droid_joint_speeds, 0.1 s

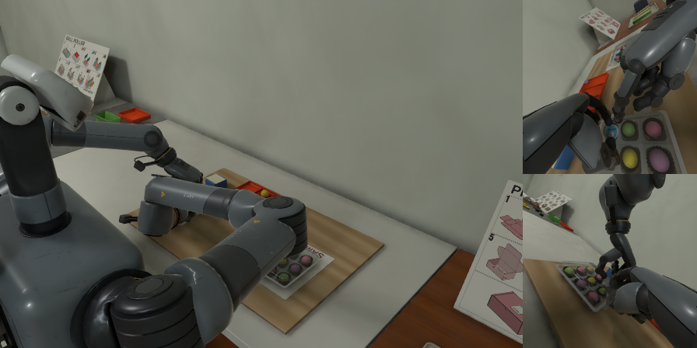R joints 87 8 -83 93 -158 65 -88, 438 287 41, 30 27 -91, 79 46 40, 0, tips 35 77 94, 30 110 120, 6 40 64, -13 38 59. L joints 21 96 -31 114 113 -45 -36, 510 346 42, 0 0 -100, -62 79 0, 9, tips 17 -28 107, 25 -63 109, 6 -44 69, -13 -42 61. Torso joints 538. Camera -87 -590 750, 60 63 -49, 72 -69 -1

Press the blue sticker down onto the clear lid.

[0.00, -0.06, 0.00, -0.09, 0.00, -0.02, -0.01, 1.00, 0.000, 0.000, 0.000, 0.000, 0.000, 0.000, 0.000, 0.000, 0.000, 0.000, 0.000, 0.000, 0.00, 0.00, 0.00, 0.00, 0.00, 0.00, 0.00, 0.93, 0.000, 0.000, 0.000, 0.000, 0.000, 0.000, 0.000, 0.000, 0.000, 0.000, 0.000, 0.000, 0.000]
